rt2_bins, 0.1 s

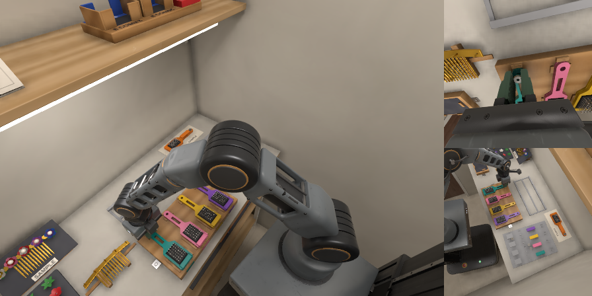R 459 276 58, 1 1 -100, 17 -98 -1, 14. Base. Camera 89 321 759, 47 -49 -73, -71 -70 1

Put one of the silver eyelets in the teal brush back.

0 128 129 128 128 128 128 255 128 128 128
